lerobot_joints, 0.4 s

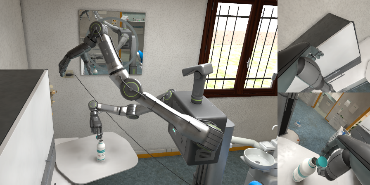R joints 31 45 62 87 -110 -99, 586 -495 226, 0 15 -99, -17 97 15, 29, tips 18 31 148, 28 78 149, 8 79 149, -12 51 66, -26 50 61. L joints 118 3 39 12 -116 30, 706 -81 880, 0 0 -100, -100 0 0, 114, tips 18 13 147, 25 -124 148, 5 -124 149, -15 -125 145, -33 -123 122. Torso joints 929. Camera 635 1112 1257, -20 -91 -38, -98 19 5
{"right_j1.pos": 30.9, "right_j2.pos": 45.4, "right_j3.pos": 61.8, "right_j4.pos": 86.6, "right_j5.pos": -109.9, "right_j6.pos": -99.4, "right_grip.pos": 26, "right_thumb_x.pos": 18.1, "right_thumb_y.pos": 31.2, "right_thumb_z.pos": 147.7, "right_index_x.pos": 28.4, "right_index_y.pos": 78.2, "right_index_z.pos": 148.8, "right_middle_x.pos": 7.7, "right_middle_y.pos": 78.7, "right_middle_z.pos": 148.6, "right_ring_x.pos": -11.8, "right_ring_y.pos": 50.9, "right_ring_z.pos": 66.5, "right_little_x.pos": -26.2, "right_little_y.pos": 49.8, "right_little_z.pos": 60.8, "left_j1.pos": 118.4, "left_j2.pos": 2.9, "left_j3.pos": 39.4, "left_j4.pos": 12.0, "left_j5.pos": -115.9, "left_j6.pos": 30.2, "left_grip.pos": 100, "left_thumb_x.pos": 17.9, "left_thumb_y.pos": 12.6, "left_thumb_z.pos": 147.0, "left_index_x.pos": 25.1, "left_index_y.pos": -124.1, "left_index_z.pos": 148.4, "left_middle_x.pos": 4.8, "left_middle_y.pos": -124.5, "left_middle_z.pos": 149.1, "left_ring_x.pos": -14.9, "left_ring_y.pos": -125.1, "left_ring_z.pos": 144.7, "left_little_x.pos": -33.4, "left_little_y.pos": -122.9, "left_little_z.pos": 122.4, "t1.pos": 928.5}

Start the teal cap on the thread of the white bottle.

{"right_j1.pos": 29.3, "right_j2.pos": 45.9, "right_j3.pos": 54.8, "right_j4.pos": 94.3, "right_j5.pos": -110.2, "right_j6.pos": -106.1, "right_grip.pos": 13, "right_thumb_x.pos": 19.1, "right_thumb_y.pos": 46.2, "right_thumb_z.pos": 143.9, "right_index_x.pos": 27.3, "right_index_y.pos": 71.4, "right_index_z.pos": 147.3, "right_middle_x.pos": 7.4, "right_middle_y.pos": 71.4, "right_middle_z.pos": 146.1, "right_ring_x.pos": -12.1, "right_ring_y.pos": 50.3, "right_ring_z.pos": 66.6, "right_little_x.pos": -25.7, "right_little_y.pos": 49.8, "right_little_z.pos": 60.9, "left_j1.pos": 118.3, "left_j2.pos": 3.0, "left_j3.pos": 39.5, "left_j4.pos": 12.0, "left_j5.pos": -115.9, "left_j6.pos": 30.1, "left_grip.pos": 100, "left_thumb_x.pos": 17.9, "left_thumb_y.pos": 12.6, "left_thumb_z.pos": 147.0, "left_index_x.pos": 25.1, "left_index_y.pos": -124.1, "left_index_z.pos": 148.4, "left_middle_x.pos": 4.8, "left_middle_y.pos": -124.5, "left_middle_z.pos": 149.1, "left_ring_x.pos": -14.9, "left_ring_y.pos": -125.1, "left_ring_z.pos": 144.7, "left_little_x.pos": -33.4, "left_little_y.pos": -122.9, "left_little_z.pos": 122.4, "t1.pos": 928.6}
